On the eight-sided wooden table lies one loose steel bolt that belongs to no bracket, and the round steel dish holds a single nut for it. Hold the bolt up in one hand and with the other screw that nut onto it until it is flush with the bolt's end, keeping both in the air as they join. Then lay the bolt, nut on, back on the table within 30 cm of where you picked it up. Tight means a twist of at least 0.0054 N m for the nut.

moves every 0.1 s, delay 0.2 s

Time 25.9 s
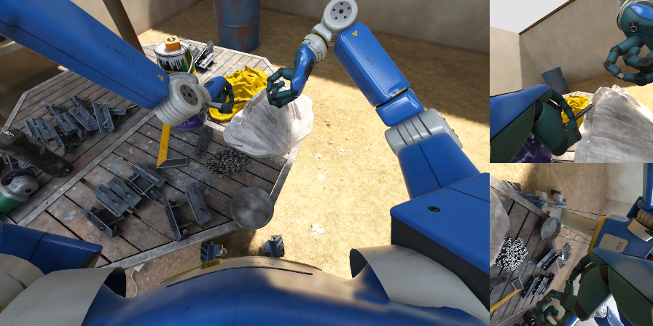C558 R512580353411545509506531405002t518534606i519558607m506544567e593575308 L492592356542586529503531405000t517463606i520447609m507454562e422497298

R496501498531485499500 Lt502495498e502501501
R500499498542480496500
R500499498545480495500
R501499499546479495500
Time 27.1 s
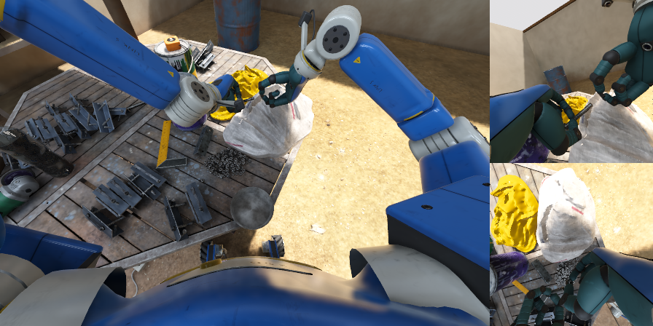C558 R511582353410542509543590511002t518534606i519558607m506544567e604573301 L496590356542586529504531405000t518463606i520447609m507454562e423497298

R498500498501502499500
R496500497501503499500
R495500497501503499500
R495500497501502499500
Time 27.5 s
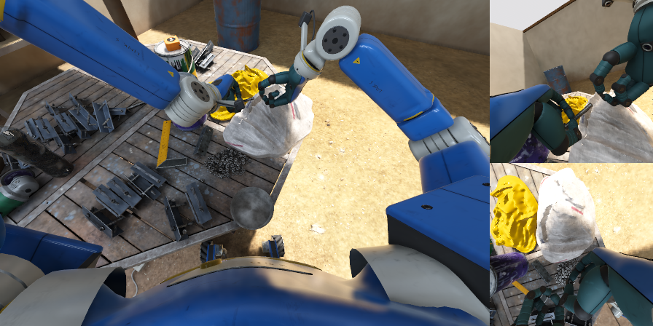C558 R510582352410543512544589511002t518534606i519558607m506544567e603573301 L496590356542586529504531405000t518463606i520447609m507454562e423497298

R496500498501502499500
R496499498501502499500
R496499498
R496500498501501499500
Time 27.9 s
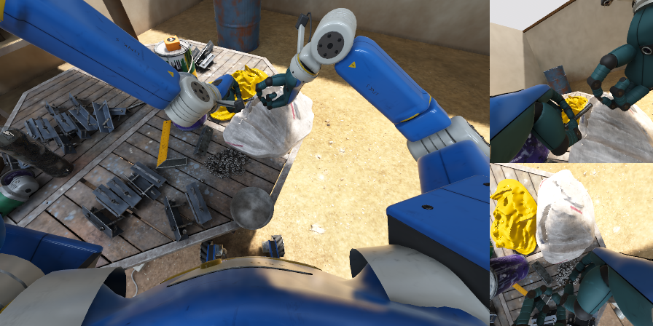C558 R509583352411543515545589510002t518534606i519558607m506544567e603573302 L496590356542586529504531405000t518463606i520447609m507454562e423497298

R495501499
R495501500
R496500500
hold
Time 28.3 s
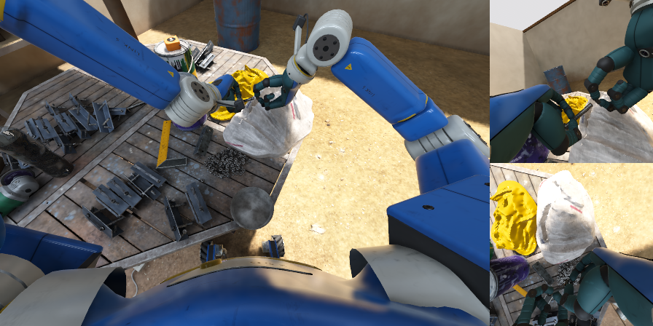C558 R507583352412544516546588511002t518534606i519558607m506544567e602573303 L496590356542586529504531405000t518463606i520447609m507454562e423497298

R499499499
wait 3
R499498498
R498499499
R497499499
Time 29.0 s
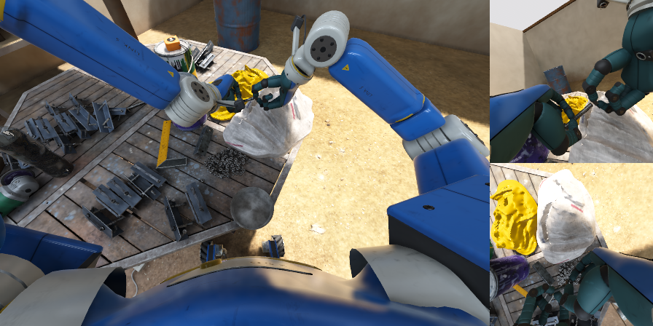C558 R507584352412544516546588510002t518534606i519558607m506544567e601573303 L496590356542586529504531405000t518463606i520447609m507454562e423497298

R497500500
R497499499
R498499499
R498499499
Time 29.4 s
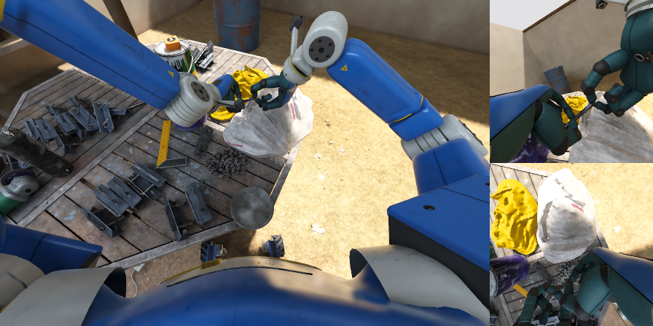C558 R506584352412544516546588510002t518534606i519558607m506544567e601573303 L496590356542586529504531405000t518463606i520447609m507454562e423497298

hold
R499499499497502501500
R499498499481510504500
R498498499463519507500
R497497499451524509500e477506513
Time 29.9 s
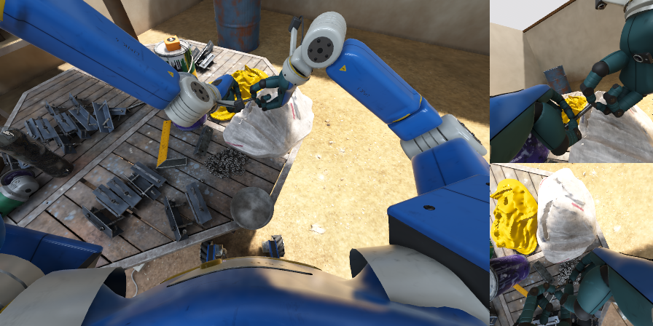C558 R506584352412544516545589507002t518534606i519558607m506544567e600574304 L496590356542586529504531405000t518463606i520447609m507454562e423497298

R497497499448525509500
R498497499447525509500
R499497499447525509500 Lt502494497i501506496
R499497500448526509500 Lt501495498i500505497
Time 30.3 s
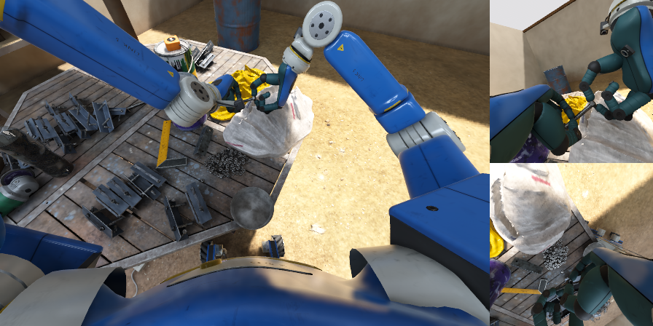C558 R505583352411543517530581449002t518534606i519558607m506544567e594575307 L496590356542586529504531405000t518463606i520447609m507454562e423497298

R499497501448526509500
R499498501448526510500
R499498501448526510500e498528485
R499498500448526510500
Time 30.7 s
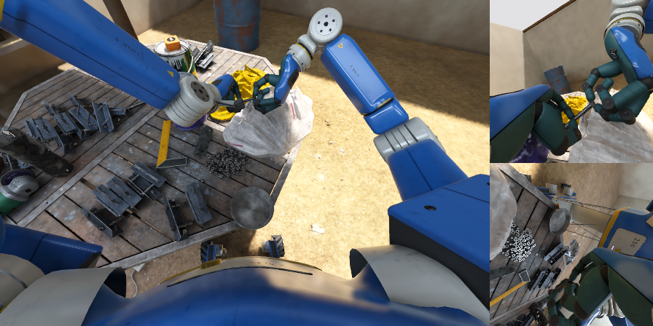C558 R505583352412544516497529404002t518534606i519558607m506544567e590580307 L496590356543586529504531405000t518463606i519447609m507454562e423497298

R499498500449525509500
R500499501448525509500
R500500501448525510500
R501500501448526510500t501502499
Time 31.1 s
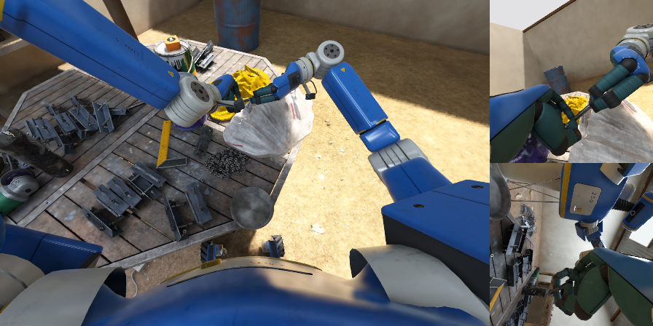C558 R505582353412544516462453420002t518534606i519558607m506544567e592593297 L496590356543586529504531405000t518463606i519447609m507454562e423497298

R501500500448527510500
R500500500449526509500
R500500499448526510500e528503466
R500500499448526510500
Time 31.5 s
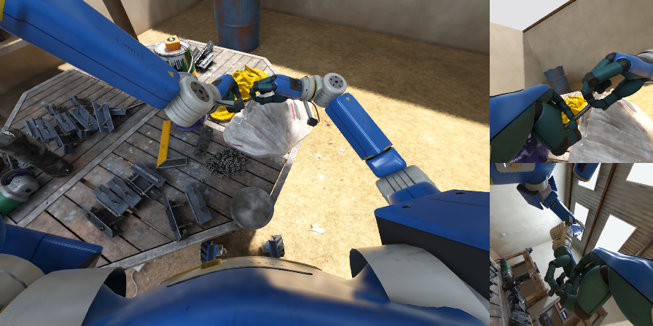C558 R505583354412544516453415475002t518534606i519558607m506544567e598599287 L496590356543586529504531405000t518463606i519447609m507454562e423497298

R499500499448526510500
R498499498448525510500
R498499499448526510500
R500500500448526509500 Lt502494497i501506496
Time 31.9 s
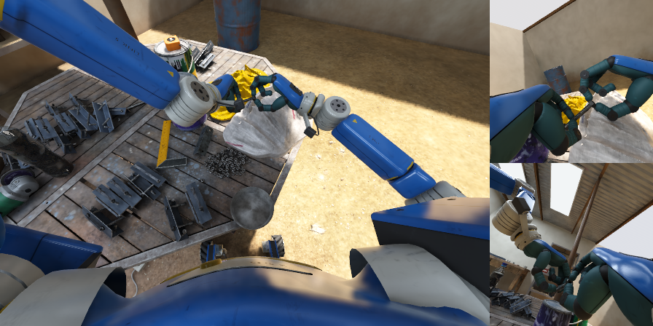C558 R505583354411544515472423557002t518534606i519558607m506544567e615587278 L496590356542586529504531405000t518463606i519447609m507454562e423497298

R502501500447527508500 Lt502492496i501507495
R501501499448527508500 Lt502494497i501506496
R500501498448526508500 Lt502495498i501505497
R499500497447526508500
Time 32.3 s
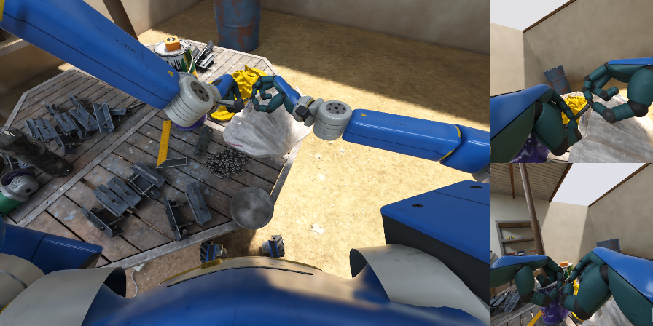C558 R505584354411543516507478597002t518534606i519558607m506544567e620557288 L496590356543586529504531405000t518463606i519447609m507454562e423497298

R499500497447525508500e483466522 Le500499500
R498499496447525509500
R498498497447525509500
R497497496447526509500
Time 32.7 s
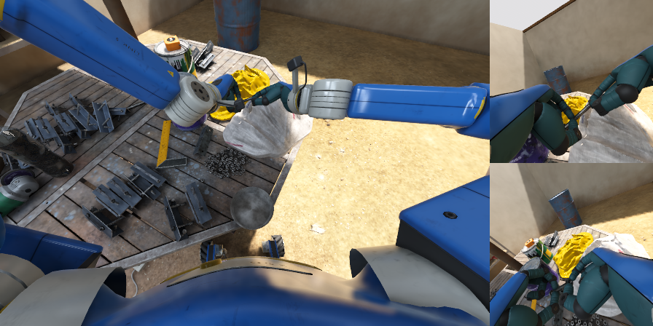C558 R506584353411543517538546581002t518534606i519558607m506544567e615544296 L496590356542586529504531405000t518463606i519447609m507454562e423497298

R497497496447525509500
R497497497447525509500e482498517
R497497498450523509500
R497497498466516506500
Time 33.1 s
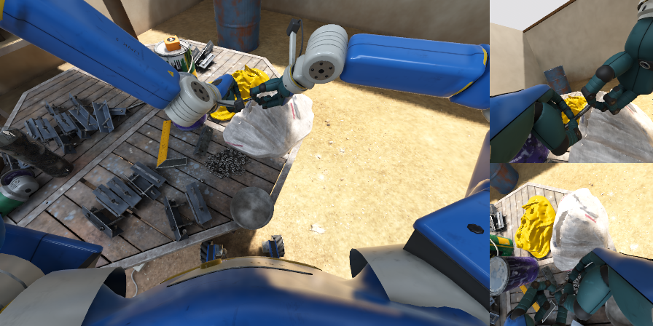C558 R506584352412544517546587517002t518534606i519558607m506544567e608542303 L496590356542586529504531405000t518463606i519447609m507454562e423497298

R498498498485507503500
hold
hold
hold
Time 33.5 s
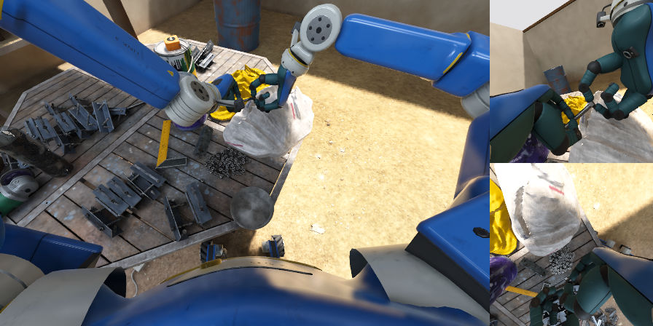C558 R505583352412544516539588474002t519534606i519558607m506544567e605542305 L496590356542586529504531405000t518463606i519447609m507454562e423497298

R499499499t500501500i500499500
Rt499500500i500499500
Rt500498500i500502500
Rt500495502i500504500
Rt500495500i499505500
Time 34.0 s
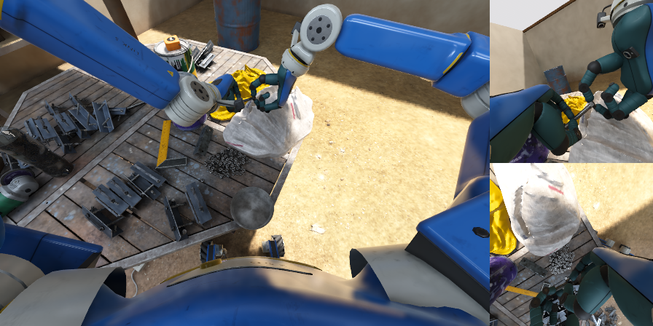C558 R505583352412544516539589475002t518533606i519558608m506544567e605542305 L496590356542586529504531405000t518463606i519447609m507454562e423497298

Rt500497500
Ri500503500m500500503
Ri500502500m500500505
Rt499500500m500500505
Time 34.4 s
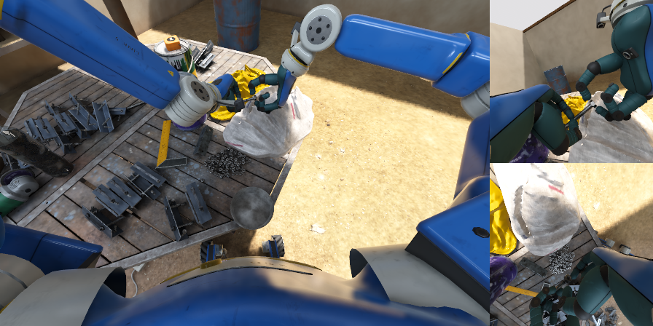C558 R505583352411544516539589475010t518529607i518563607m506544568e605542305 L496590356542586529504531405000t519463606i519447609m507454562e423497298

Ri499501500
Rm500500502
hold
hold
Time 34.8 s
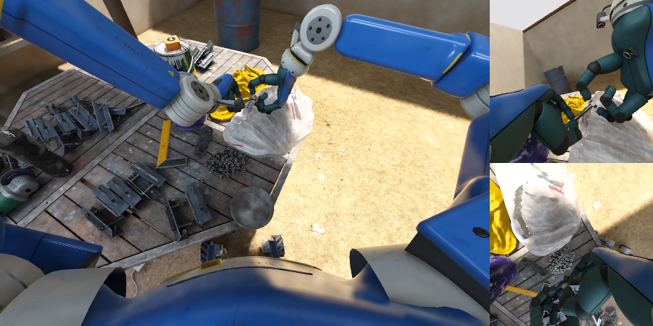C558 R505583352412544516539589475011t517529607i518565608m506543573e605542305 L496590356542586529504531405000t519463606i519447609m507454562e423497298

R500500499520490496500
R500500500540481493500
R500500499553474491500
R500499499554473490500
R500500500554473490500 Lt500495497
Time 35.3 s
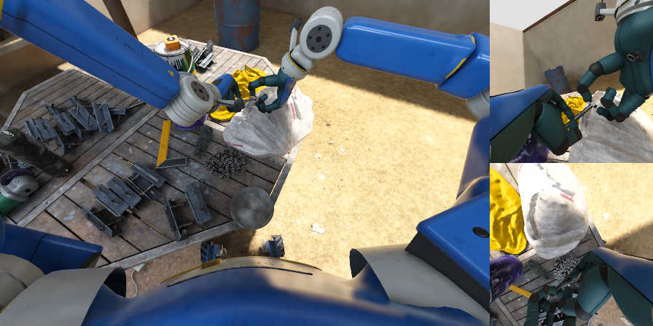C558 R505584352412544516546588510011t517529607i517565608m506543574e609541302 L496590356542586529504531405000t519463606i519447609m507454562e423497298

R500499501554474491500e516512483
R500499501555474491500
R500498501555474491500
R500497501555474491500
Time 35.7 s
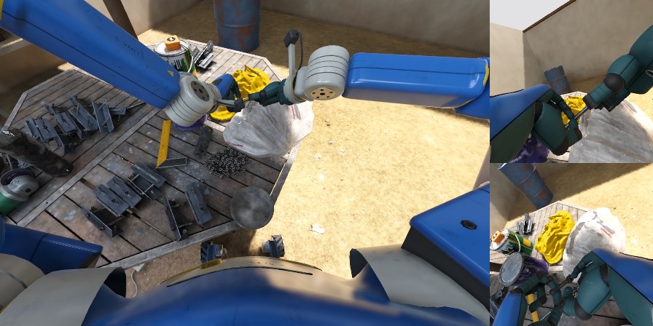C558 R505585353412544516539549578011t517529607i517565608m506543574e616545295 L496590356542586529504531405000t518463606i519447609m507454562e423497298

R500497502555473491500
R499497502555474491500
R498497501555473491500
R499498501554474491500
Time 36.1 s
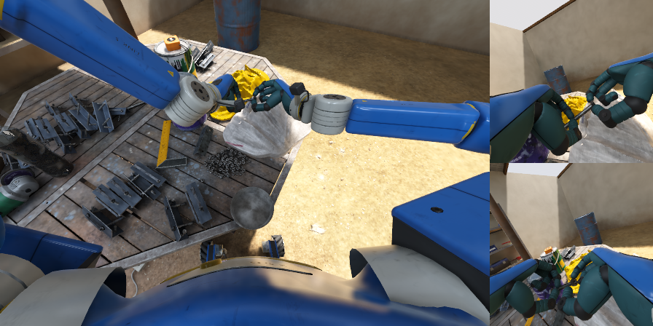C558 R505584353411544516512488599011t517529607i517565608m506543574e620556289 L496590356542586529504531405000t518463606i519447609m507454562e423497298

R502499502553475491500
R504500503553476491500e450593480
R503500503553476492500
R500498500554474491500
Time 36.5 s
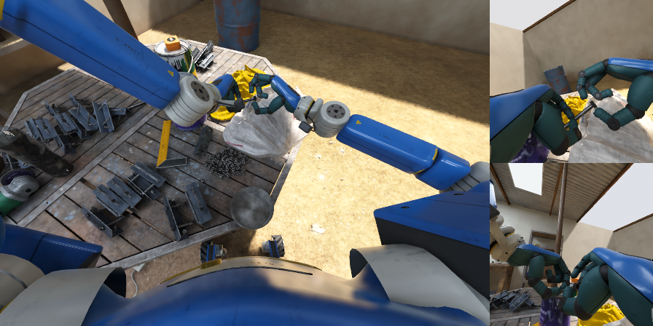C558 R504583353412545515474428564011t517529607i517565608m506543574e615587279 L496590356542586529504531405000t518463606i519447609m507454562e423497298

R498497499554473491500
R498496498555472490500
R498496497555472490500
R498497497555473490500
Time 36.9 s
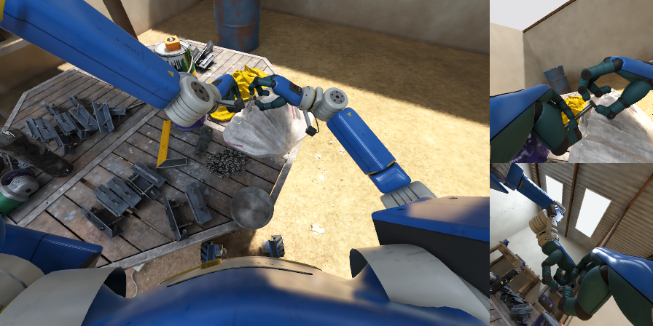C558 R505584354412544517454411492011t517529607i517565608m506543574e598603282 L496590356542586529504531405000t518463606i519447609m507454562e423497298

R498497497554473490500
R499498497554473489500
R499498496554473489500e489470528
R500499497555473489500
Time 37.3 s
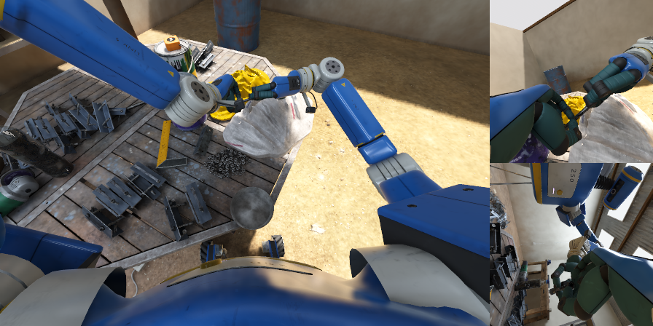C558 R504583353411543517464457417011t517529607i517565608m506543574e589591301 L496590356542586529504531405000t518463606i519447609m507454562e423497298

R499499497554473490500
R500499497554474490500
R500499497554474490500
R500499498554474490500
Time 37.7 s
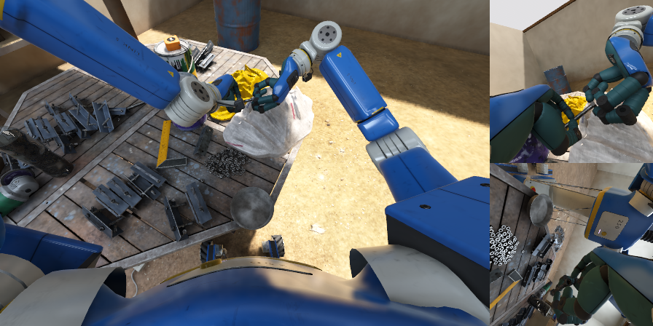C558 R505583353411543516496528404011t517529607i517565608m506543574e588581307 L496590356542586529504531405000t518463606i519447609m507454562e423497298

R500500498553473490500
R500500499554473490500e515493494
R501500499554473490500
R501500499554474490500
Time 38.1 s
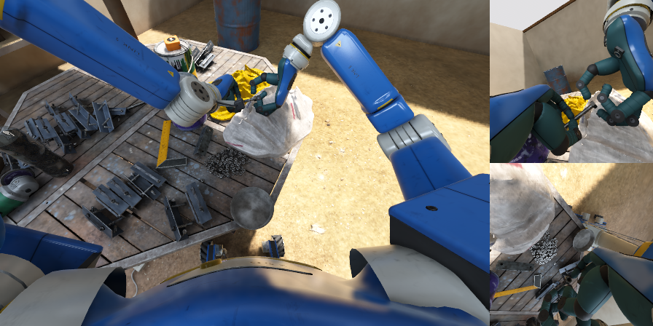C558 R505584352412544516531581451011t517529607i517565608m506543574e594576307 L496590356542586529504531405000t518463606i519447609m507454562e423497298

R501500499554474490500
R500500500554474491500
R500499500554473491500
R501499501554473491500e526514468
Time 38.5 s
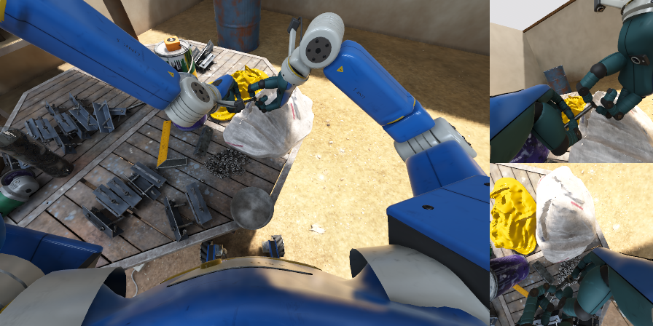C558 R505585352412544516547584528011t517529607i517565608m506543574e603576300 L496590356542586529504531405000t518463606i519447608m507454562e423497298

R501499501554474490500e523520465
R501499501555474490500 Lt499495498i501506497
R500498501554474491500
R500498500554473491500e515516466
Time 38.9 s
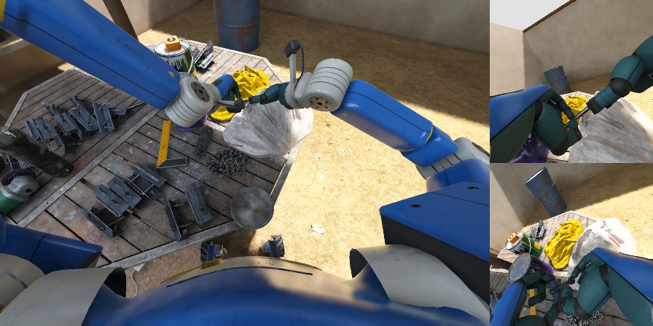C558 R505585353412544516533535588011t517529607i517565608m506543574e612581288 L496590356542586529504531405000t518463606i519447609m507454562e423497298

R499498500554473491500e506521472
R500499501555473491500e503513483
R499498502555473491500
R499497502555474491500e507459523
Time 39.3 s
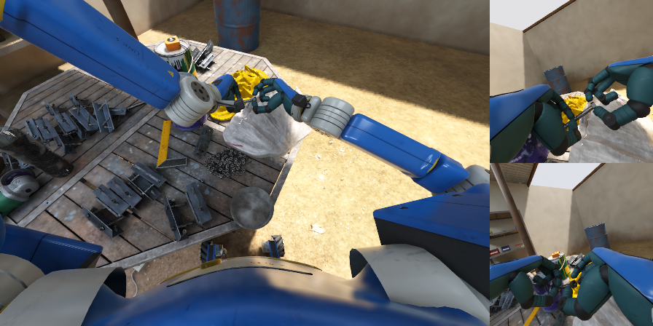C558 R505584353412545515503473596011t517529607i517565608m506543574e616586279 L496590356542586529504531405000t517463606i519447609m507454562e423497298

R499496501553475492500e502445536
R501496501537483495500e498458529
R500496500518491497500
R499497498
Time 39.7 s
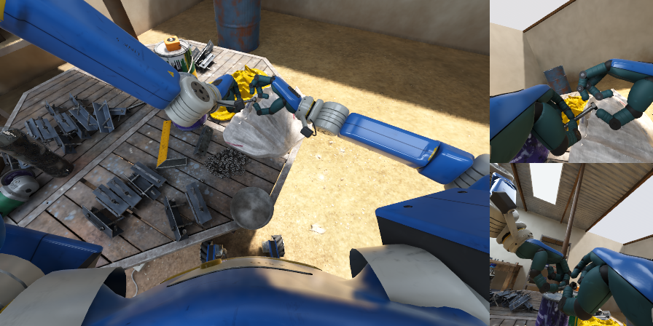C558 R505584354412544517467416543011t517529607i517565608m506543574e618571287 L496590356542586529504531405000t517463606i519447609m507454562e423497298

hold
hold
hold
hold
